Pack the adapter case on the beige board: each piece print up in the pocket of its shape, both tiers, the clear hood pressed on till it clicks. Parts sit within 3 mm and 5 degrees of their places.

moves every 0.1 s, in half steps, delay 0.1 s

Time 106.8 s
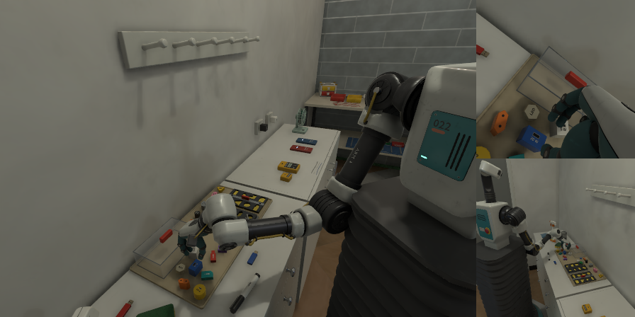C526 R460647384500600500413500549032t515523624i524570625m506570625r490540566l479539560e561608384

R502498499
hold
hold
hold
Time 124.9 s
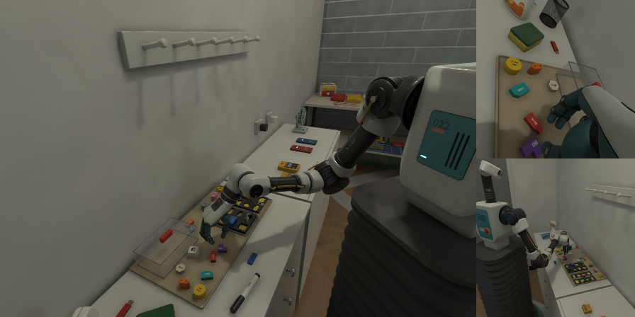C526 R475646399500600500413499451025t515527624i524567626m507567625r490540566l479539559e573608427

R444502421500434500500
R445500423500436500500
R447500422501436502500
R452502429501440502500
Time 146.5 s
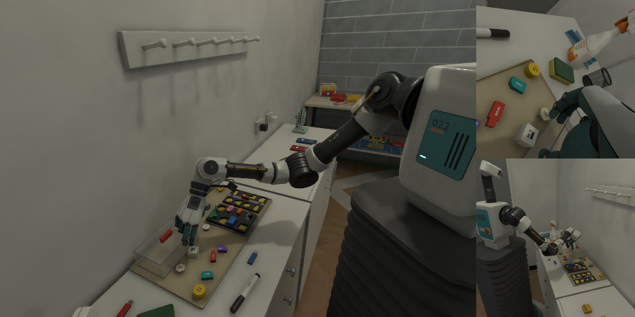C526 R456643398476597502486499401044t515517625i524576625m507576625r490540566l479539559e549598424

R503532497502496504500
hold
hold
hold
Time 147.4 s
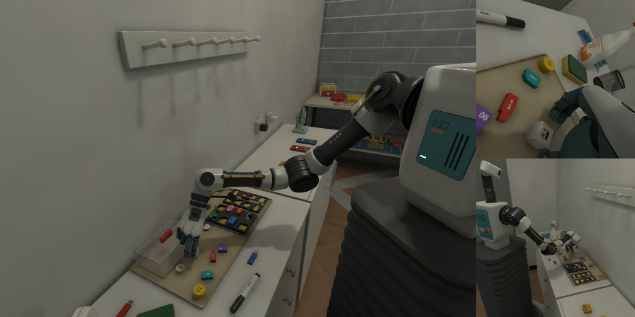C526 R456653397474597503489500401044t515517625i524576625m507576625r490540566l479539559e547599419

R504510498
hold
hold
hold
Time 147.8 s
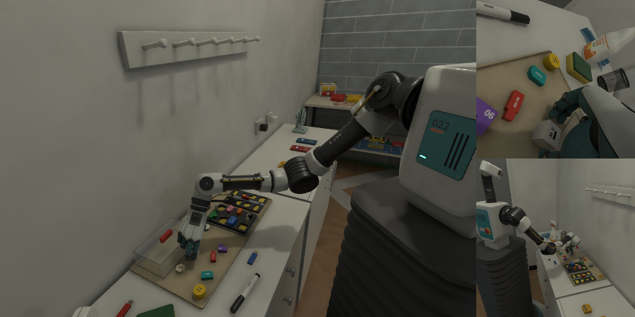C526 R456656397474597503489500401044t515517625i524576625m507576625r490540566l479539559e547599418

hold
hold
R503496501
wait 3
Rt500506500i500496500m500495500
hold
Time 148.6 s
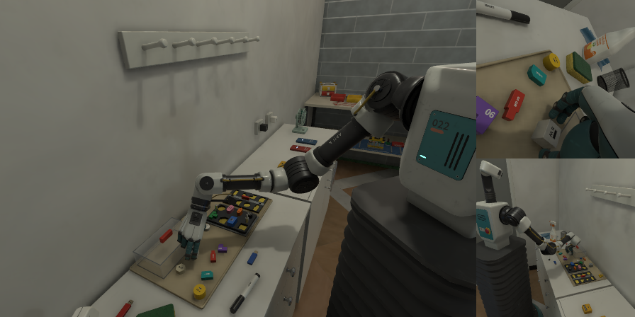C526 R456656398474597503489500401043t515517625i524576625m507576625r490540566l479539559e547599418

Rt500505500i500496500m500495500
Rt500505500i500496500m500495500
Rt500505500i500496500m500495500
Rt500505500i500496501m500495500
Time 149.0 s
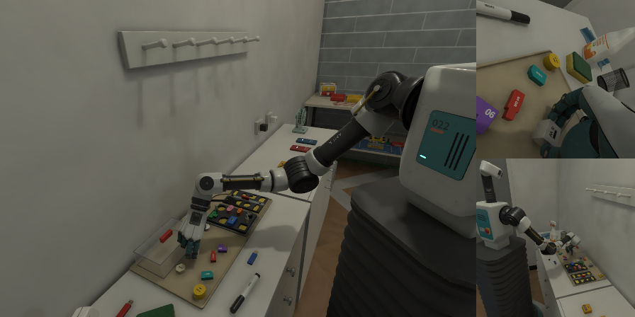C526 R456656398474597503489500401030t515524625i524570625m507569626r490540566l479539559e547599418

Rt500500499i500496501m500499500
Rt500502499i500499500m500498499
Rt500508498i499498498m499496498r500501499l500500499
Rt501514497i499496498m499494498r500500497l500500497
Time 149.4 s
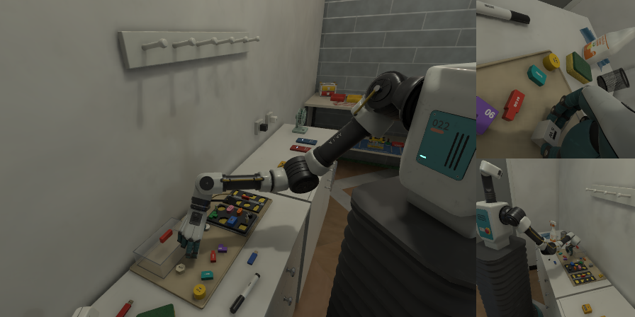C526 R456656398474597503489500401028t515525624i524567626m507567625r490540566l479539559e547599418

Rt501517496i499494498m500493498l501500497
Rr500500497
R513486505500492500500t501515496m500492497r500500497l501501498
R534468519500476500500l500500498
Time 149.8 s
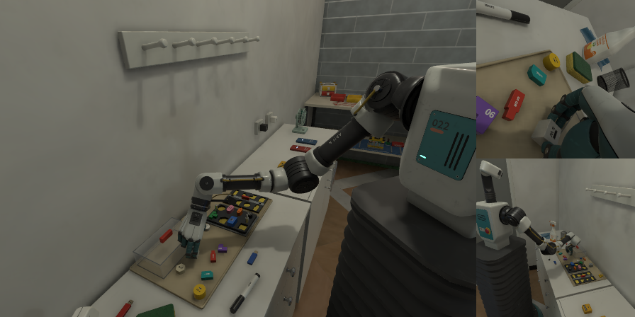C526 R457656398474597502490500401025t515527624i524568625m507567626r491540563l479539556e547599418

R552458533500462500500r500500497l500500498
R562458542500454500500l500500498
R553470535497460499500r499500497l500501498
R528484517
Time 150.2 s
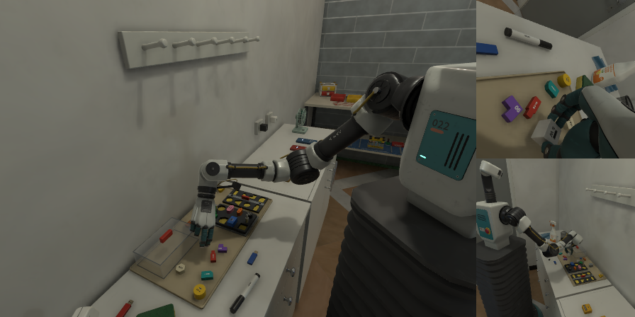C526 R467649404474596496517500401025t515527624i524568625m507567625r491540559l479540554e551597428

R510494503500494500500
Rr500501499l500501498
R501496497
hold
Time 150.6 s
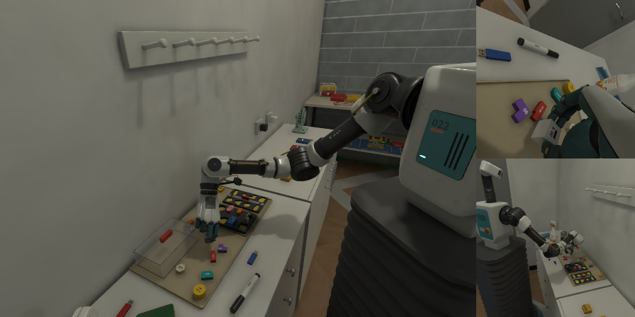C526 R469648405475597494522500402025t515527624i524568625m507567625r490540557l478541552e552596432

Rr500501499
B498499502
B493495507
Rr500502499 B487490514
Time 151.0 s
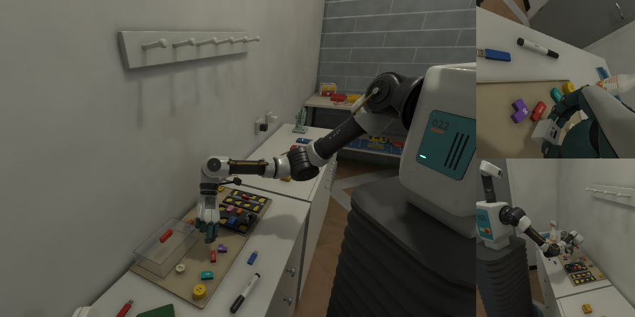C526 R469648405475597494522500403025t515527624i524568625m507567625r490541556l478541551e552596432

B480485521
B474480527
R505496502 B470476532
B468474534
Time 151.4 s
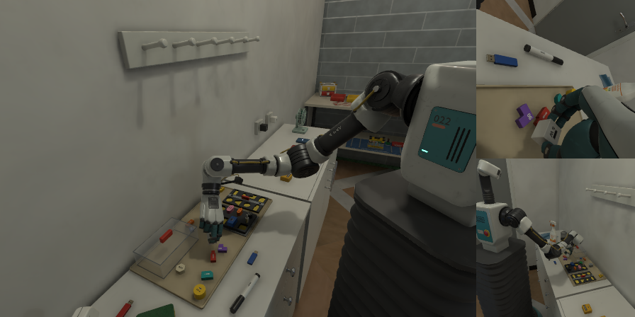C526 R473648405475597492529500404025t515527624i524568625m507567625r490543556l478541551e553596437

B466474536
B467474536
B469476533
B473479528
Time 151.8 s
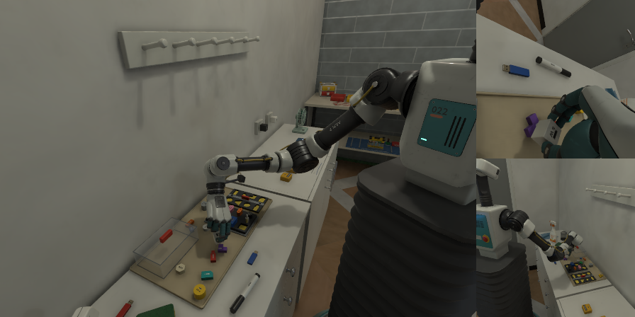C526 R478648406476596489539499408025t515527624i524568625m507567625r490543556l478541551e554596445

B478483524
B484487517
B491493510
hold
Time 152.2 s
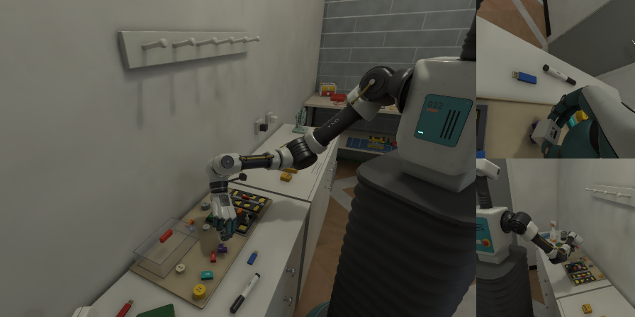C526 R482648407477596488545499411025t515527624i524568625m507567625r490543556l478541551e555596452

hold
Rt500514496
hold
hold
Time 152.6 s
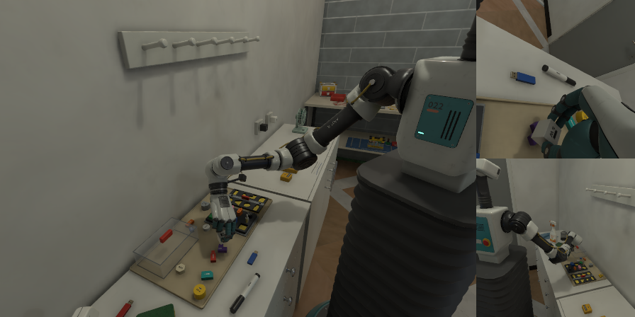C526 R481648406477597488545500411025t515527624i524568625m507567625r490543556l478541551e555596452

hold
hold
hold
hold
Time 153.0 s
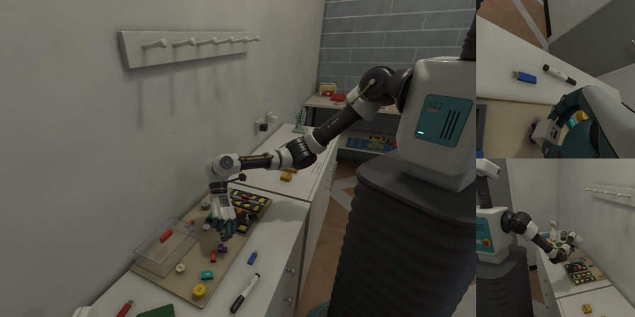C526 R481648407477597488545499411025t515527624i524568625m507567625r490543556l478541551e555596452

R515488516498486501500
R529484534498472501500
R542488550497460503500
R549498556496452502500
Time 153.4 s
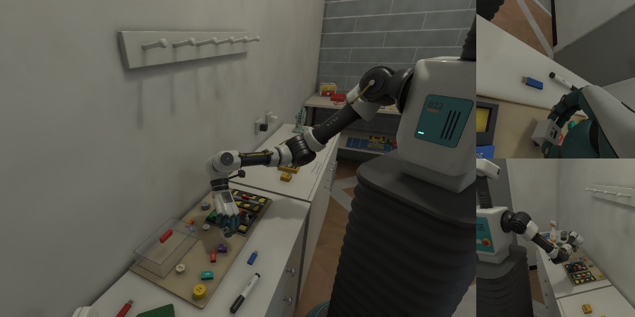C526 R485646411478596484556499417025t515527624i524568625m507567625r490543556l478541551e555595456

R551504561496448502500
R549506558496448502500
R544512551496454502500
R536516541496462502500
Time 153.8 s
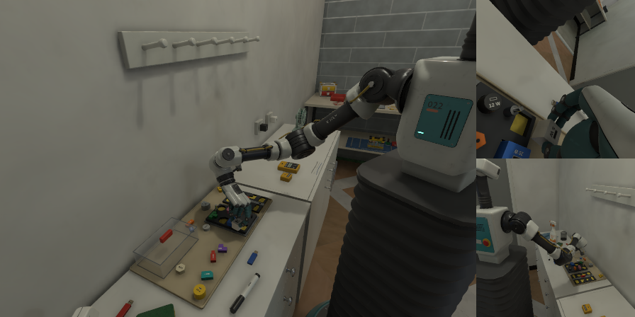C526 R495648423484595474582499443025t515527624i524568625m507567625r490543556l478541551e556592464

R523512525498476501500
hold
R502496499
hold
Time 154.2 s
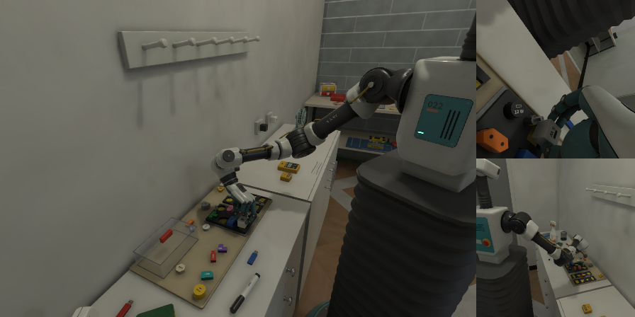C526 R499650427487595471590498456025t515527624i524568625m507567625r490543556l478541551e557592465

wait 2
R500502500
R500506500
R502508499
R503508497
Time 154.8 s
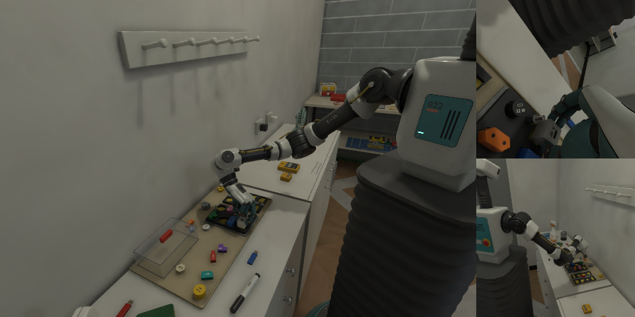C526 R498651427487595471589498455025t515527624i524568625m507567625r490543556l478541551e557592464

R501508497
R502506499
hold
hold
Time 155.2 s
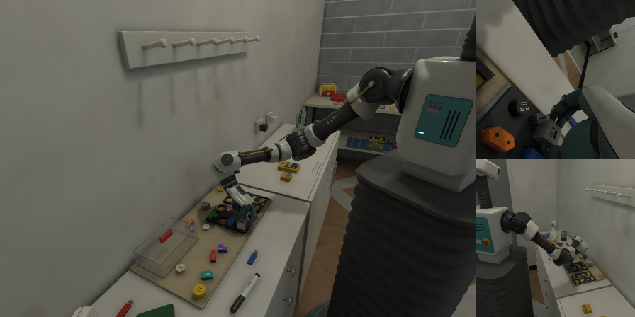C526 R498653427487595471589498455025t515527624i524568625m507567625r490543556l478541551e557593463

hold
R502498499t501510498i500495499m499494498
Rt500504499i500498499m500498499
Rt500499500i500501500m500501500
Rt500497500i500503500m500503500
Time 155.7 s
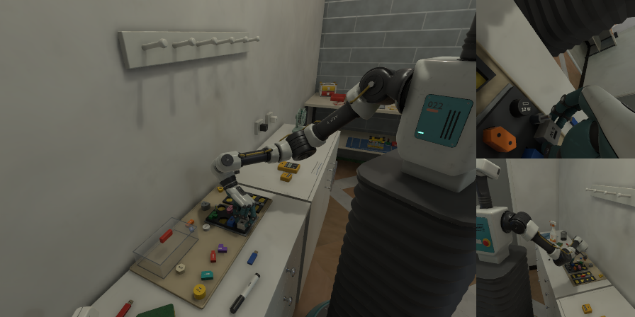C526 R498654427487595471589498455026t515526624i524568625m506567625r490543556l478541551e557593463

Ri500503500m500503500
hold
R502490499500502500500i500499500
R497460503502506499500t500499500i500499500
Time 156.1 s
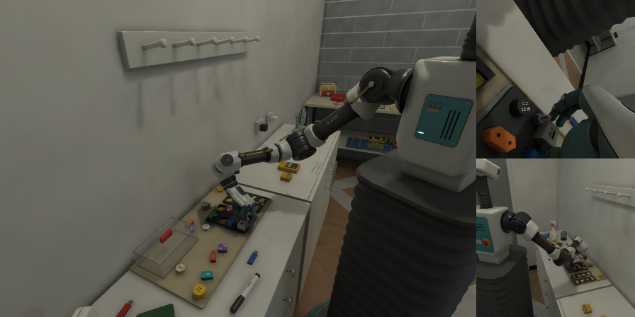C526 R498654427487595471589498455032t515524624i524571625m506571625r490543556l478541551e557593463

R490434508502512499500t500499500m500501500r500499502l500499501
R474442521499532498500i500501500l501498503
R460470534499552498500r500498506l501499505
R451490544501562497500t500499500r500499504l500499503
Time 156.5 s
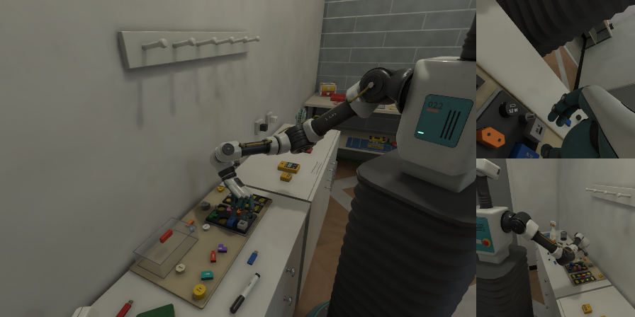C526 R496644429485595473584498445033t515523624i524570625m506571625r490542557l478540552e557587470

R448496543502564499500l500500502
R448500543502564499500r500500502l500500502
R446500543502564499500
R446500543502564499500r500500502l500500502
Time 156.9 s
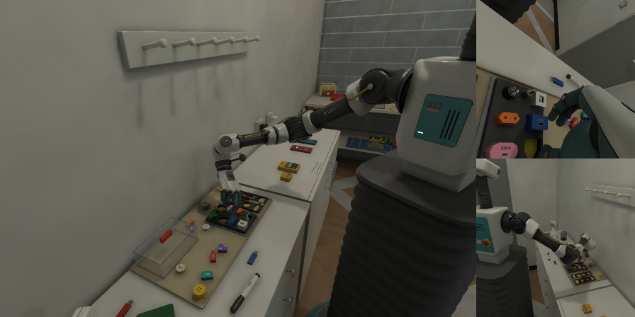C526 R484644439476596483551498414034t515523624i524571625m506572625r490541562l478539556e557581478

R446500542502564499500r500500502l500500502
R446500542502564499500
R446500542502564499500r500500502l501500502
R447500541502564499500
